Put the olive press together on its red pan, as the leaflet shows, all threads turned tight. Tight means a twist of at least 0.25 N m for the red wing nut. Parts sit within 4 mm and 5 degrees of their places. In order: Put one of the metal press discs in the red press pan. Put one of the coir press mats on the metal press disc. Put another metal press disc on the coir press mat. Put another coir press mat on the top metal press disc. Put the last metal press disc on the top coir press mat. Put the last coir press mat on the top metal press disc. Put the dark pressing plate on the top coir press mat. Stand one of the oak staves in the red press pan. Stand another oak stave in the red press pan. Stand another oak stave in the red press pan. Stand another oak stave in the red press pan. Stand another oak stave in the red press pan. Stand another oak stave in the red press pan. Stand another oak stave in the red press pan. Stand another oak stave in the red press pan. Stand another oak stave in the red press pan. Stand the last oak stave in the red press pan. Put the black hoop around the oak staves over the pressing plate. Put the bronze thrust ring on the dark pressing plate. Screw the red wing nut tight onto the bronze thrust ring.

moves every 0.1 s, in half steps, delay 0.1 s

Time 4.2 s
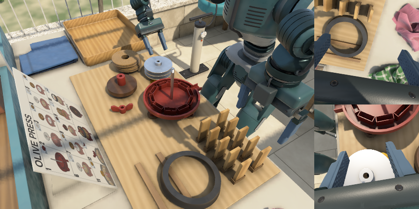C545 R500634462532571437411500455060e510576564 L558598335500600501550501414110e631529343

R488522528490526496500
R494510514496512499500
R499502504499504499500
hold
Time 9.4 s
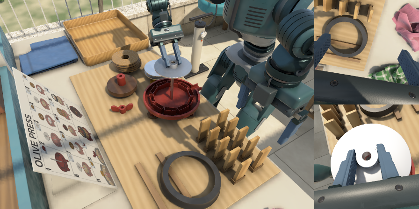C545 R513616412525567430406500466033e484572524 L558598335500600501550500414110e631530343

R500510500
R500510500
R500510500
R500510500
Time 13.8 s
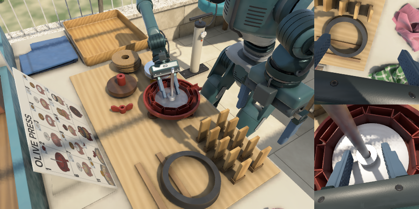C545 R512651415525567430406500466047e486588522 L558598335500600501550500414110e631529343

R474454548
R463456556500500500513
R450470563
R437480570
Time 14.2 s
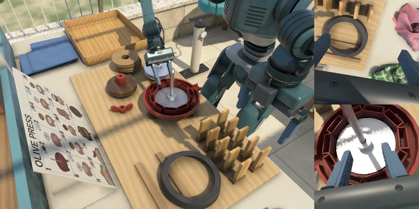C545 R505642426525567430406500466056e489582536 L558598335500600501550501414110e631529343

R427490574
R423492576
R423496576
R422496574
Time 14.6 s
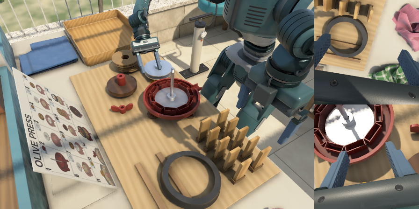C545 R489641442525567430406500466060e496582549 L558598335500600501550501414110e631529343

R420496576
R422494577e518490524
R422494577499500501500e515486521
R420494576
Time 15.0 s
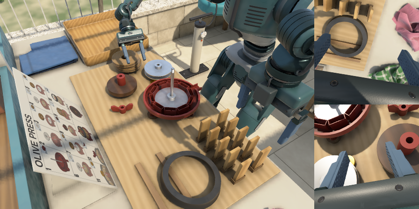C545 R473639458525567430406500466060e501580555 L558598335500600501550500414110e631529343

R420496576
R423494573
R429496570
R437496562
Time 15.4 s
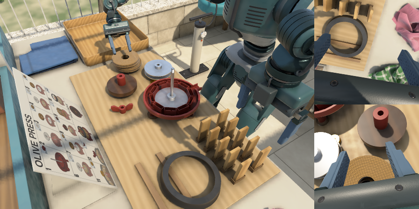C545 R457638474525567430406500466060e501580555 L558598335500600501550500414110e631529343

R453498543
R470498527500502500500
R486500514
R496500504500500500500
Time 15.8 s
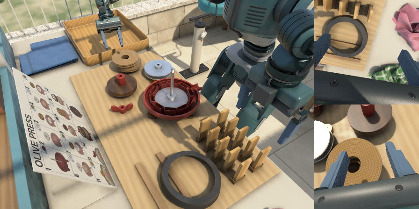C545 R450638481525567430406500467060e500581554 L558598335500600501550500414110e631529343

R500500500
hold
R500502500
R503512497
R503524494
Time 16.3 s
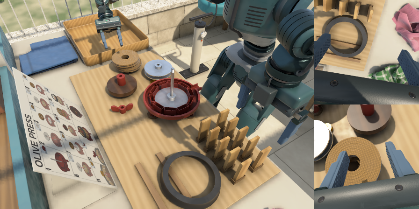C545 R450638481525567430406500466060e500581553 L558598335500600501550500414110e631529343

R504542490
R506554489
R506554492
R503546497
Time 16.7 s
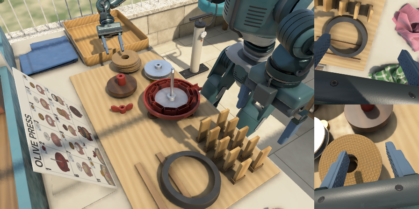C545 R451647479525567430406500466060e499584551 L558598335500600501550500414110e631529343

R501530499
R500516500
R500506500
hold
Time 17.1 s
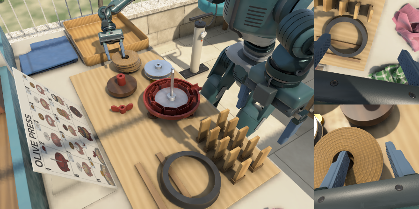C545 R451653479525567430406500466060e498586550 L558598335500600501550500414110e631529343

hold
R500500500501500499460
R500500500501500499460
R499500499500500500460
